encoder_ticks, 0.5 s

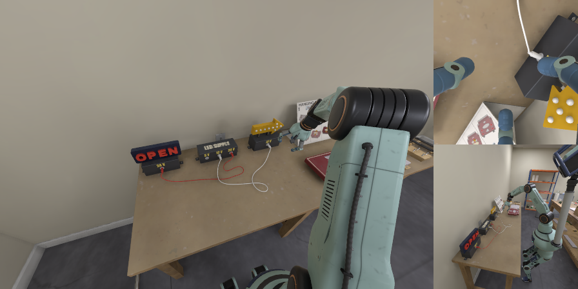R joints 41 32 83 23 46 -53, 496 -375 183, 32 -2 -95, 95 -2 32, 74, tips 0 -44 146, 39 22 146, -39 23 146. Torso joints 273. Base. Camera 52 185 709, 70 -23 -67, -31 -95 0
2519,2416,2991,2313,2571,1440,74,0,-44,146,39,22,146,-39,23,146,273,0,0,2048

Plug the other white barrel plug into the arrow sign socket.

2519,2414,2991,2310,2576,1442,74,0,-45,146,39,23,146,-39,23,146,273,0,0,2048
